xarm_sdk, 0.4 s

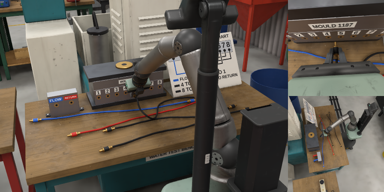R 632 140 77, 60 3 -80, 5 -100 0, 17. Camera -698 524 774, 85 -28 -46, -32 -95 -3
arm.set_servo_cartesian([632.0, 139.9, 77.0, 180.0, -36.9, 2.8])
arm.set_gripper_position(129)

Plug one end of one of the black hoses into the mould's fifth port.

arm.set_servo_cartesian([637.3, 122.1, 70.7, 180.1, -36.7, 0.1])
arm.set_gripper_position(1)
